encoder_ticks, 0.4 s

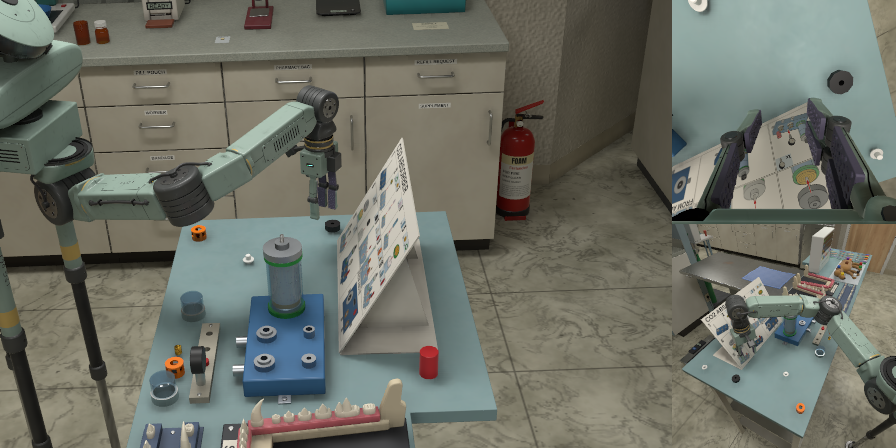R joints 25 104 -79 86 -77 102 -103, 743 178 119, 0 -1 -100, 23 97 -1, 48. Torso joints 612. Base. Camera 1232 -1505 1090, -23 83 -50, 97 24 -3
2338,3229,1151,3025,1176,3210,871,48,612,0,0,2048

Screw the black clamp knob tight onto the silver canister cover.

2220,3185,1103,2979,1125,3165,758,54,612,0,0,2048
